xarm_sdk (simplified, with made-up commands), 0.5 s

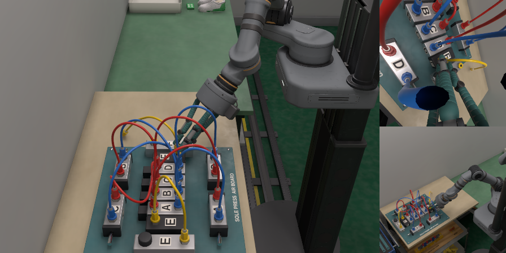R 473 344 78, 56 27 -78, 70 34 62, 19. Base. Camera 450 1322 853, 0 -81 -59, -100 -1 1
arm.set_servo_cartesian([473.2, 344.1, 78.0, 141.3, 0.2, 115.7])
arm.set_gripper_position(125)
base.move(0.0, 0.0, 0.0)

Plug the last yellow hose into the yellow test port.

arm.set_servo_cartesian([472.7, 338.9, 55.3, 144.0, 1.2, 115.4])
arm.set_gripper_position(3)
base.move(0.0, 0.1, 0.0)
